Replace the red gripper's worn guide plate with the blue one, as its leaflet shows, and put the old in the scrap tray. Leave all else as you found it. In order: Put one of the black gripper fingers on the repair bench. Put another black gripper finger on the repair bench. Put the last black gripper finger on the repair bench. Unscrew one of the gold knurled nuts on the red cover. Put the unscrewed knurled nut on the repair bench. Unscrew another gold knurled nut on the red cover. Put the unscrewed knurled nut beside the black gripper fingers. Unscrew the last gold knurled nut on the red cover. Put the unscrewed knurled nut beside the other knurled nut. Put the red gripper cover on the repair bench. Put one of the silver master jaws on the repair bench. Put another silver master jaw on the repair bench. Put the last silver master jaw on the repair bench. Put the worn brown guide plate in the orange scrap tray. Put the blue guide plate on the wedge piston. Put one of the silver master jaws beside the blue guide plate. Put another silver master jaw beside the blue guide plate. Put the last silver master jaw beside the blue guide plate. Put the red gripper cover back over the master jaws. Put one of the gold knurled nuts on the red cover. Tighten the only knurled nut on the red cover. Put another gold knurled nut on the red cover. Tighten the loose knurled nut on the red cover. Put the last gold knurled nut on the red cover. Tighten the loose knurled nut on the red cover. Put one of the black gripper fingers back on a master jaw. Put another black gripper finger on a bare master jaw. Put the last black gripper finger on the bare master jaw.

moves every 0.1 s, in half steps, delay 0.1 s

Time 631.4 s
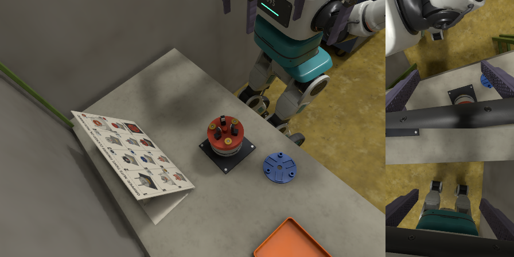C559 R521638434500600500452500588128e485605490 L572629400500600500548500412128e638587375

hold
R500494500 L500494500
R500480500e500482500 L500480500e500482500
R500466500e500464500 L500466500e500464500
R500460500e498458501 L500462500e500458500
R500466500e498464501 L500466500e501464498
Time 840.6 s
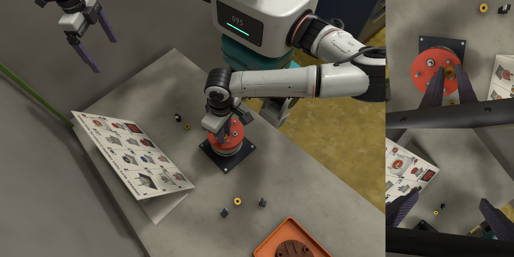C559 R409629401500600500523500597128e437591465 L502676340499600500443499418023e576597327

hold
L500502500
hold
hold
L500504500
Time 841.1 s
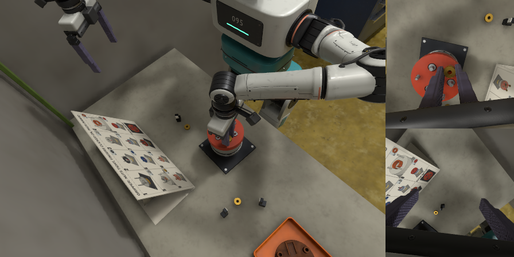C559 R409629401500600500523500597128e437590465 L504677339500600500449500414023e577597327

L500508500
L500510500
L500510500
L500510500
L500510500
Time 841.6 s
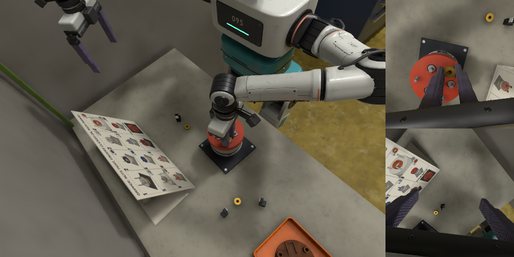C559 R409629401500600500523500597128e437590465 L504679339500600500449500414023e577598326

L500510500
L500510500
hold
hold
L502502499499546498500
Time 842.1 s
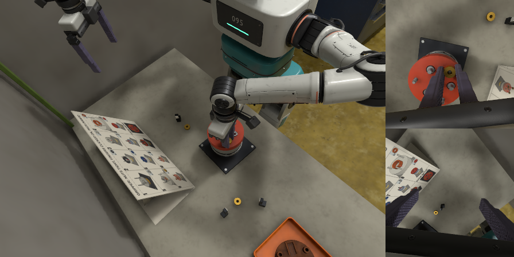C559 R409629402500600500523500597128e437590465 L504681339499600500449500414023e577599326

L502502499499592498500
L502502499499606498500e500516492
L502502499500608500500
L502502499500608500500
L502502499499608498500e498514494
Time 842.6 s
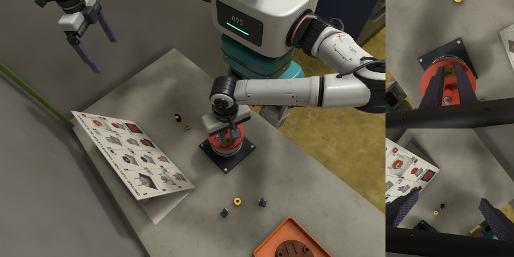C559 R409629402500600500523500597128e437590465 L504681339500600500404500473023e577603324

L502502499499608498500
L500502500500608500500e501512496
L500502500500608500500
L500502500499608498500
L500502500499608498500e499508496
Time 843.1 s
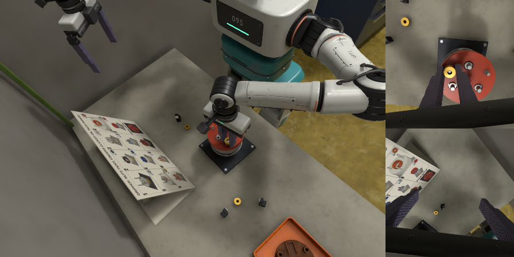C559 R409629401500600500523500597128e437591465 L504681339500600500421500561023e577607323

L500502500500608500500
L500502500500608500500
L500502500500608500500
L500502500500608500500e499512496
L500502500499608498500
